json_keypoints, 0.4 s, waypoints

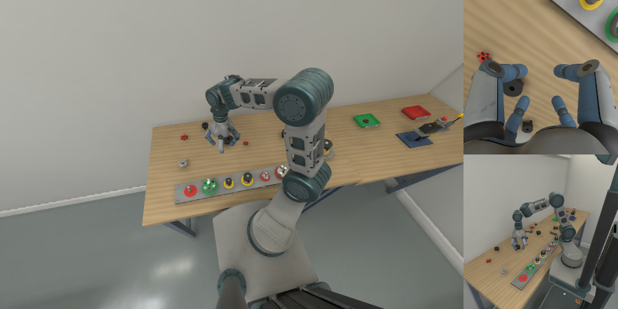R 470 93 97, -1 0 -100, 26 97 0, 67, tips 0 -43 158, 43 0 157, 0 43 157, -43 0 157. Base. Head -12 56. Camera 10 148 685, 54 -12 -83, -21 -98 0
{"arm": {"points": [471.2, 92.4, 217.0, 458.9, 50.8, 96.9, 481.1, 134.8, 97.0], "thumb": [0.0, -43.1, 157.7], "index": [42.6, 0.0, 157.0], "middle": [0.0, 42.7, 157.1], "ring": [-42.8, 0.0, 157.0]}, "base": [0.0, 0.0, 0.000], "head": [-0.215, 0.979]}

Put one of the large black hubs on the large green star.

{"arm": {"points": [539.0, 54.6, 196.9, 536.8, 11.4, 76.9, 540.6, 98.1, 77.0], "thumb": [0.0, -43.0, 157.8], "index": [42.7, 0.0, 156.9], "middle": [0.0, 42.4, 157.9], "ring": [-42.3, 0.0, 156.9]}, "head": [-0.212, 0.976]}
